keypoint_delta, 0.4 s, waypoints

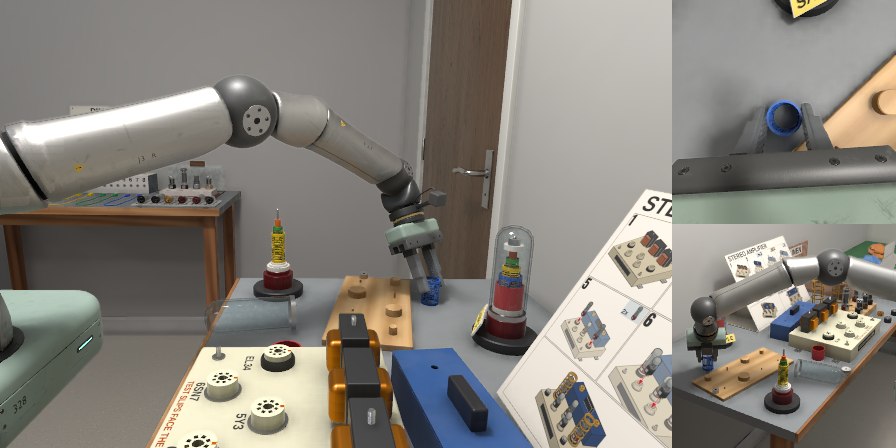R 187 287 809, 32 88 -35, -74 0 -67, 36. Camera 1125, 0 21 98, 100 -2 0

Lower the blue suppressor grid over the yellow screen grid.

R500492500496500496505500504
